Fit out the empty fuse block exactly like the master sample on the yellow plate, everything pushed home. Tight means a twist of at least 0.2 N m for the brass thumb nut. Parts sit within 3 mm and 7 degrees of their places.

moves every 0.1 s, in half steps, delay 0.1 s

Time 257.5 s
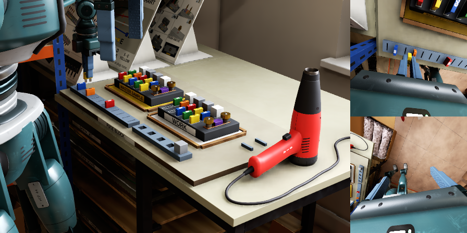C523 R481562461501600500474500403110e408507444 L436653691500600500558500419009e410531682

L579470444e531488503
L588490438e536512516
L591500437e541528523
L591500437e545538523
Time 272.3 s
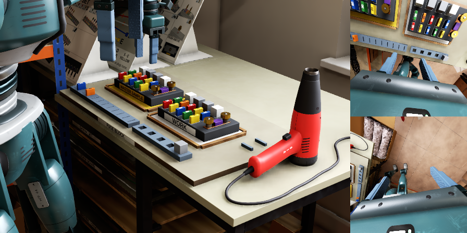C523 R481562461501600500474500403110e408507444 L483624639500600500558500418060e431548689

hold
hold
hold
hold
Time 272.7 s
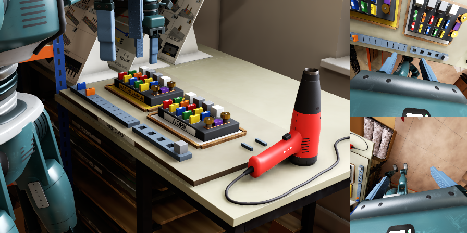C523 R481562461501600500474500403110e408507444 L483624639500600500558500418060e431548689

done
